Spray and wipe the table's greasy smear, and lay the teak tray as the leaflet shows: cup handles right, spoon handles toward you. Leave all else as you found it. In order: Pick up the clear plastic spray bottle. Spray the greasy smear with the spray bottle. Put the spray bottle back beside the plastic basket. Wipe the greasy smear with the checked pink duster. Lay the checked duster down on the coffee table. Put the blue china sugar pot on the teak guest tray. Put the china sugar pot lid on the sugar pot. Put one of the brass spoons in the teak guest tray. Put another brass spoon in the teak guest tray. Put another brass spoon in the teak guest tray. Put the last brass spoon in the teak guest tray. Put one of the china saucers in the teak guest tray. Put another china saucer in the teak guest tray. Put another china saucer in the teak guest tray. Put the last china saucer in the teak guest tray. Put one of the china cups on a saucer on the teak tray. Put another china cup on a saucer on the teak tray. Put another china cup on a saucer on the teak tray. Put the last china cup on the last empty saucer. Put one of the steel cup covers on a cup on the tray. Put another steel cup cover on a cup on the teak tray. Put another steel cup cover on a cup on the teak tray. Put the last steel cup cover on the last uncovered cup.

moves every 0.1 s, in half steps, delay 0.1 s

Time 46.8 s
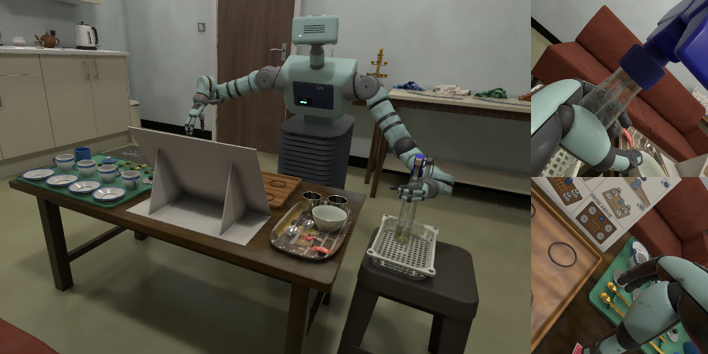C520 R434583585500600500460500408076t513495604i517583605m503583605e438557678 L605591472400500502502495600030t509489605i520444603m504448597e648583568

Lt503514499i499487499m500483502
Lt503510498i499495499m500485501
Lt502506499i499497499
Lm500494500
L502496502
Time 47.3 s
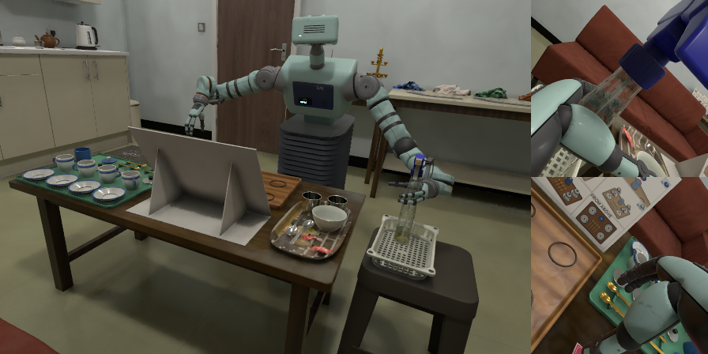C520 R434583585500600500460500408076t513495604i517583605m503583605e438557678 L605591472400501502502495600081t512510603i518414605m503413605e648583568

Li500499500
Li500499500
L502496502
L518496501
L538496501
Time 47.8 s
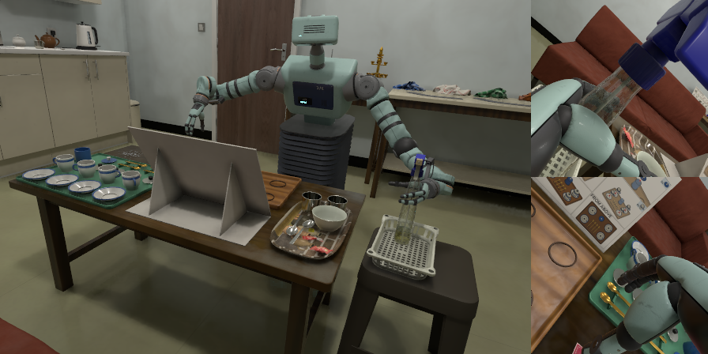C520 R434583585500600500460500408076t513495604i517583605m503583605e438557678 L605591472400501502502495600081t513511603i518411604m503411605e648583568

L564494501
L586494502e508476478
L596496503e500472470
L594496505500502498500e501464462
L575492511499504492500e510468473
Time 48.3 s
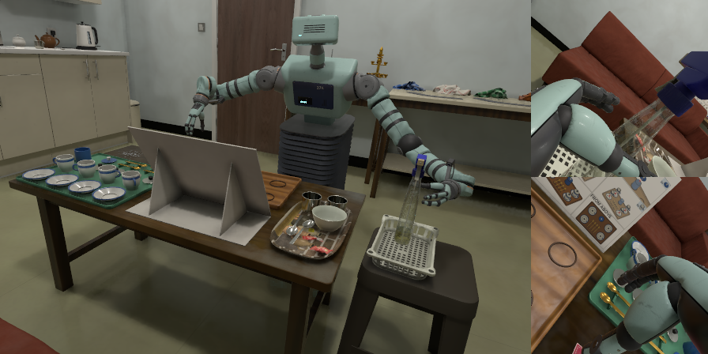C520 R434582585500600500460500408076t513495604i517583605m503583605e438557678 L624590472400500502502495600081t513511603i518411604m503411605e651578565

L557486520497504486500e520480495
L540480531496504478500e532496522
L525476542494506472500e539504541
L519474547492508469500e543502549
L516474551490508467500
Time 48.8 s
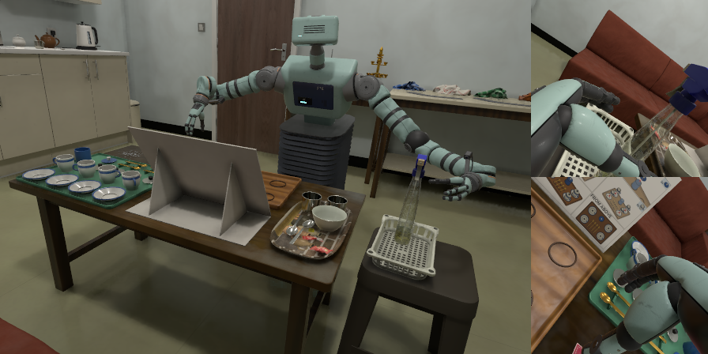C520 R434582585500600500460500408076t513495604i517583605m503583605e438557678 L639588478402517505505498600081t513511603i518411604m503411605e659575568

L514474551490508465500
L514472551492508465500
L516472551492510467500
L516472551492510467500
L516472551492508465500
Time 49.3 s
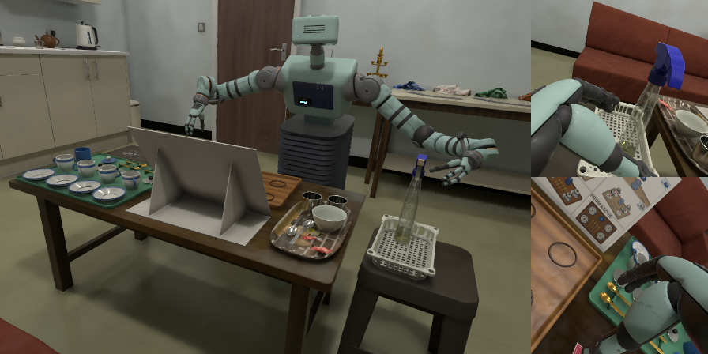C520 R434583585500600500460500408076t513495604i517583605m503583605e438557678 L644582492413549509512504599081t513511603i518411604m503411605e672572582

L516474551492508465500
L512476551492510467500
L506480551492510467500
L497486548492508465500
L487490545492508465500
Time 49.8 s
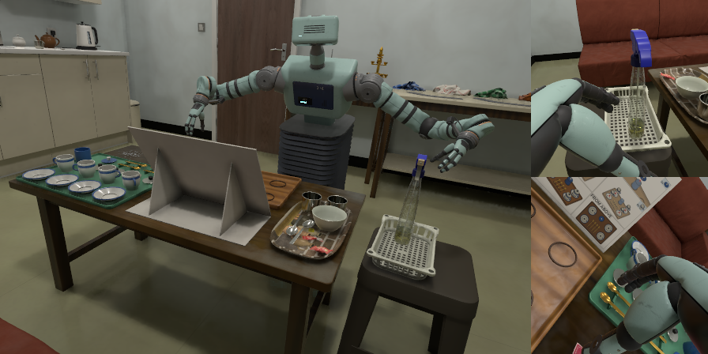C520 R434583585500600500460500408076t513495604i517583605m503583605e438557678 L648578506434575510521506598081t513511603i518411604m503411605e681565595

L477496542492510467500
L469504540492510465500
L463508539492508465500
L457510539492508467500
L455510537492508467500
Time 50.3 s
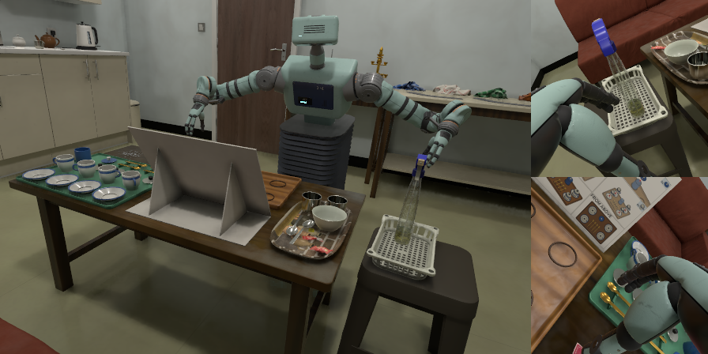C520 R434583585500600500460500408076t513495604i517583605m503583605e438557678 L642579517464593507530505595081t513511603i518411604m503411605e685561603

L455512537492508465500
L457510535494508470500
L464508531494508473500
L474506522495506480500
L483504515497502488500
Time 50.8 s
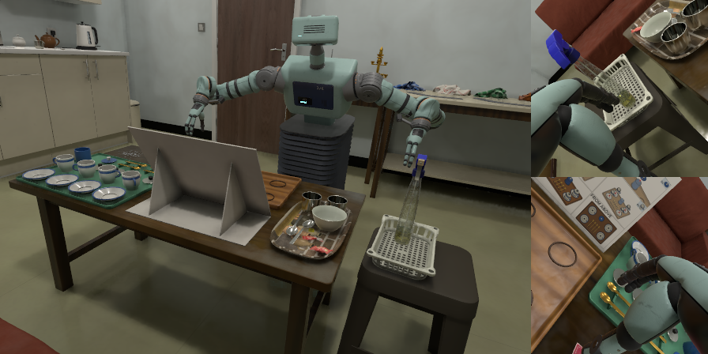C520 R434583585500600500460500408076t513495604i517583605m503583605e438557678 L631583526494600501538502593081t513511603i518411604m503411605e687557604

L491500509498502494500
hold
hold
hold
hold
L500498500
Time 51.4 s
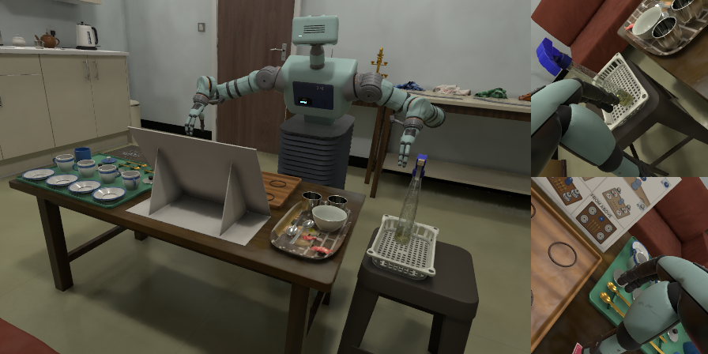C520 R434583585500600500460500408076t513495604i517583605m503583605e438557678 L629584528500600499539500592081t513511603i518411604m503411605e688556603

L500500500
hold
hold
hold
B500499500
B502493497
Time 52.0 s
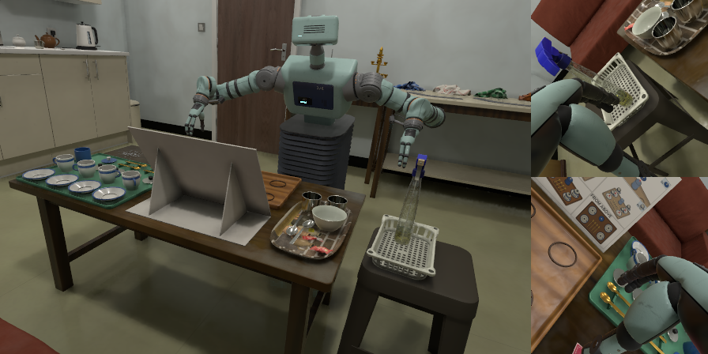C520 R434583585500600500460500408076t513495604i517583605m503583605e438557678 L629584528500600499539500592081t513511603i518411604m503411605e687556603

B504485493
B505477490
B506468487
L498494504 B508461484
B510454481
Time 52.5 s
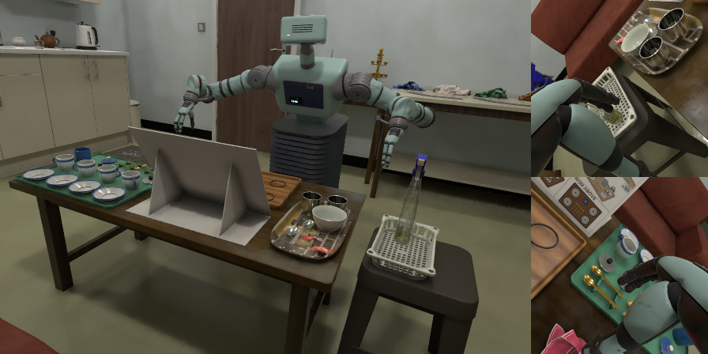C520 R419582592500600500457500410076t513495604i517583605m503583605e428557684 L612584528500600500543500590081t513511603i518411604m503411605e675556602

B511448478
B512443475
B512439474
B513435473
B513433471
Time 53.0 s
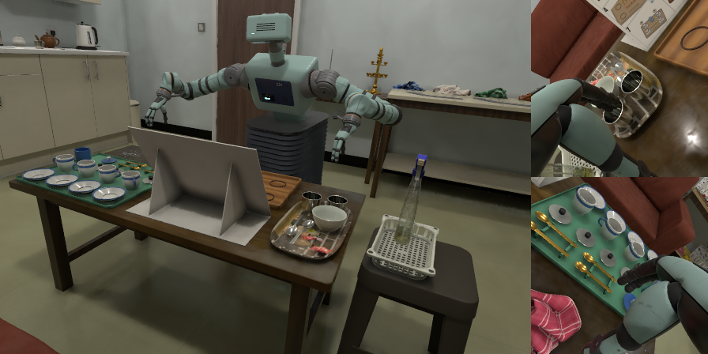C520 R382583614500600500449500414076t513495604i517583605m503583605e401557704 L568584533500600500551500586081t513511603i518411604m503411605e640556600

B513432471
B514432471
B514433471
B513435472
B512439474
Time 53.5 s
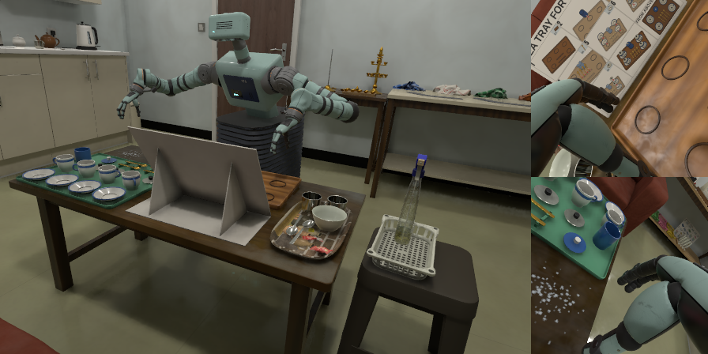C520 R340583645500600500440500420076t513495604i517583605m503583605e368557732 L516584544500600500560500580081t513511603i518411604m503411605e595556602

B511443476
B510448478
B510454481
B509461483
B507469486
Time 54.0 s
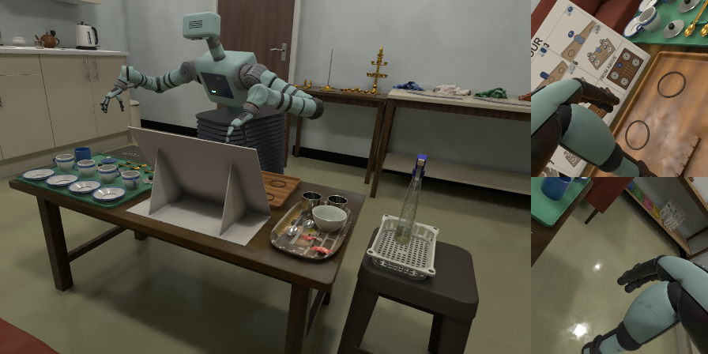C520 R309583672500600500433500425076t513495604i517583605m503583605e344557757 L476584556500600499566500575081t513511603i518411604m503411605e558556608

B505476490
B503484494
hold
L504500498502500500500
L504500498
